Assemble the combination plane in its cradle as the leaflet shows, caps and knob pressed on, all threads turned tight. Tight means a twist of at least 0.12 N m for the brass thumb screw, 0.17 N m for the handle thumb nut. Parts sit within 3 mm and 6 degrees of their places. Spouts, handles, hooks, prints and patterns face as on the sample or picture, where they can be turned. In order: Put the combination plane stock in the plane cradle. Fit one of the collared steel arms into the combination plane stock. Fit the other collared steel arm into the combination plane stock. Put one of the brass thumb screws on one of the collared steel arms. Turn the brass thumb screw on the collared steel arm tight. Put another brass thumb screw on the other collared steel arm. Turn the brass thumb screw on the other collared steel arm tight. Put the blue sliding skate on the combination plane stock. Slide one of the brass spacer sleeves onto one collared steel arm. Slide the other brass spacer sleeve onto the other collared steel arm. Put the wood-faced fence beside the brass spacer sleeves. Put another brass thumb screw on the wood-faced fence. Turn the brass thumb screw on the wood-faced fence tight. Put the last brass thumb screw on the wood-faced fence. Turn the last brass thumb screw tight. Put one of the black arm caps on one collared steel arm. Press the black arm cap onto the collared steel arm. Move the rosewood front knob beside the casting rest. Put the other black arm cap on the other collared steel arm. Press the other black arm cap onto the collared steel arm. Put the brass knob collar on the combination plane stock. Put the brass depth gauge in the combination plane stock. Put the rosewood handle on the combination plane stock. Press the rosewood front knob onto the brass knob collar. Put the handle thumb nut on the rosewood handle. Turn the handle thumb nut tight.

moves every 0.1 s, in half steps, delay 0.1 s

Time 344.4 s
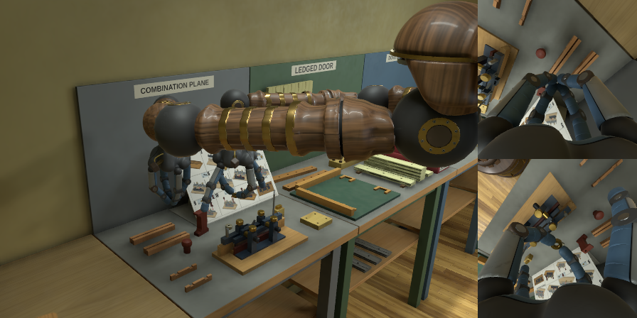C519 R498630546501600499427501568017t500482663i621500674m500519663r379500675e601560560 L450635554500600500415500447006t500513677i512499679m499488678r488500678e475551453

R487578482500478503500e481536469
R500580494500482503500e489536478
R506560500500490503500
R506532500
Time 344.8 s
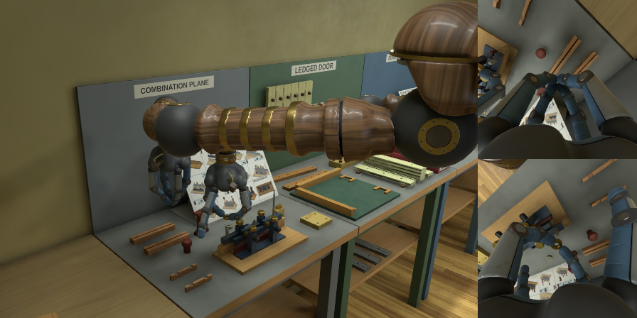C519 R493646540501600499416501554017t500482663i621500674m500519663r379500675e596567554 L450635554500600500415500447006t500513677i512499679m499488678r488500678e476551453

R504512499501500502500
hold
hold
hold
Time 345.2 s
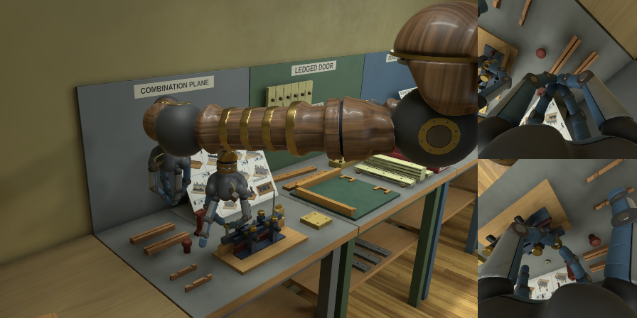C519 R493651540500600500415500553017t500482663i621500674m500519663r379500675e597569553 L450635554500600500415500447006t500513677i512499679m499488678r488500678e475551453

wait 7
R504496499
hold
Rt500503497m501496498
hold
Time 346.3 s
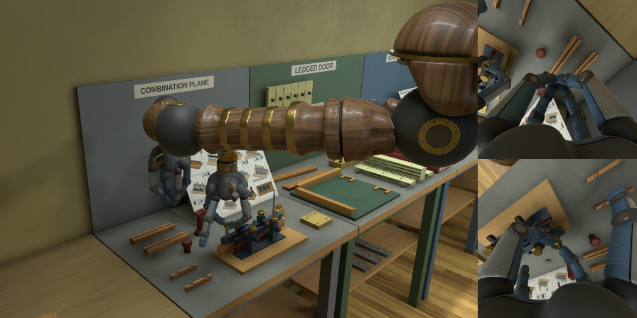C519 R493651540500600500415500553017t500482663i621500674m500519663r379500675e597569553 L450635554500600500415500447006t500513677i512499679m499488678r488500678e476551453

hold
hold
hold
hold
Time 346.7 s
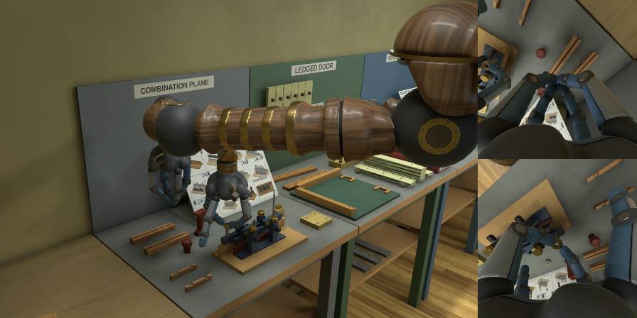C519 R493651540500600500415500553017t500482662i621500674m501519663r379500675e597569553 L450635554500600500415500447006t500513677i511499679m499488678r488500679e476551453

Lm499503499
hold
Lm500504498
hold
Rt500502499m500495497
hold
Lm500503498
R503502500 Lt500504500i501499499m500499499r500499499
R502506499500498500500 Lt500515502i515499501m500486501r487499501
